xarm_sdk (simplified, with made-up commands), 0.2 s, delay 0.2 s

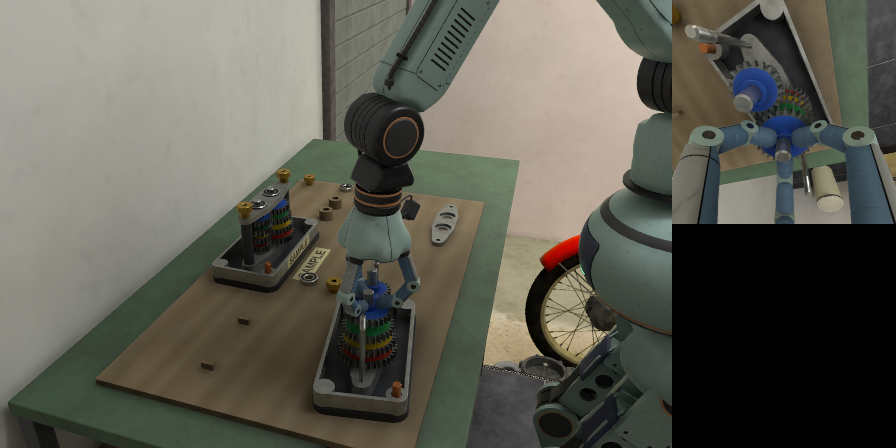R 379 340 885, 5 3 -100, -67 74 -1, 19, tips 0 -17 132, 15 9 132, -15 10 132. Base. Camera 196 990 1353, 30 -84 -45, -94 -33 -1
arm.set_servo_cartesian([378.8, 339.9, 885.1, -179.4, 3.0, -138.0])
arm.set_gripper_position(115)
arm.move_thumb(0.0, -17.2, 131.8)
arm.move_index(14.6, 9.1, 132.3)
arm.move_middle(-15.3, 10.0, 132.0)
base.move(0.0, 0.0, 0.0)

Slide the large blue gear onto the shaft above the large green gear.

arm.set_servo_cartesian([379.0, 340.0, 878.4, -179.4, 3.1, -134.1])
arm.set_gripper_position(27)
arm.move_thumb(0.0, 0.5, 117.2)
arm.move_index(-8.9, -5.2, 109.9)
arm.move_middle(10.4, -2.5, 107.1)
base.move(0.0, 0.2, 0.0)
